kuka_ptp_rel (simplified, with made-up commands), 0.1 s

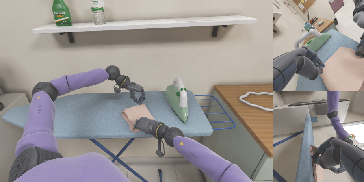R joints 102 -6 -97 73 -42 10 90, 524 269 898, 42 65 -63, -48 75 45, 0, tips 17 37 105, 26 43 107, 7 43 107. L joints -42 113 63 94 111 -51 -14, 607 365 952, 8 -4 -100, -82 57 -9, 0, tips 17 -37 103, 26 -44 107, 7 -44 107. Torso joints 183. Camera 143 -130 1420, 58 63 -51, 72 -70 -5

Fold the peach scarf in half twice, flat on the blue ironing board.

L: PTP_REL {A1 1.21, A2 -2.88, A3 -0.52, A4 2.98, A5 -1.32, A6 -0.68, A7 0.63}
